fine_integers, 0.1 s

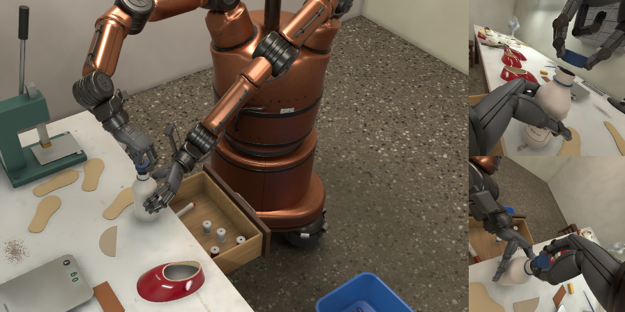R 603 -330 302, 0 1 -100, 48 88 1, 24, tips 12 20 104, 20 56 106, 5 58 105, -8 36 47. L 606 -335 205, 31 -89 -33, -94 -33 0, 81, tips 13 9 104, 18 -86 105, 3 -88 105, -10 -88 102. Camera 1591 -113 1215, -75 0 -67, -2 100 2
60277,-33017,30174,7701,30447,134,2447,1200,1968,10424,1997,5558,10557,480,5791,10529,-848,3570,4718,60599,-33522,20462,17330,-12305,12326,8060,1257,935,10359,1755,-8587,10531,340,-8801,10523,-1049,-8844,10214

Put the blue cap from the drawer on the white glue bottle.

60280,-33017,30177,7703,30446,134,974,1452,4492,9584,1804,4213,10141,478,4514,10104,-844,3526,4754,60610,-33486,20453,17370,-12269,12350,7380,1257,435,10459,1755,-8287,10531,340,-8301,10523,-1049,-8344,10214
